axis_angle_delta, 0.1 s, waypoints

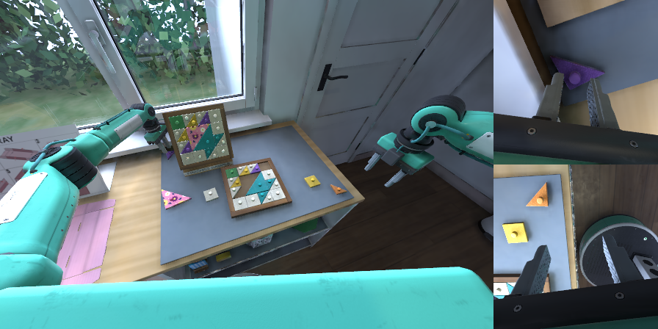R 432 -431 993, -1 0 -100, -92 -40 1, 60. L 771 387 816, -3 -12 -99, -98 21 0, 28. Base. Head -2 49. Camera 133 -4 1402, 66 -2 -75, -4 -100 0

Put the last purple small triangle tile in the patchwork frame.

right position: 0.0 0.1 0.0; rotation: -0.30 -0.90 -0.30 0.3
left position: 0.0 0.0 -0.4; rotation: -0.06 0.13 0.99 0.5
base: 0.0 0.0 -0.1
head: -0.9 0.0
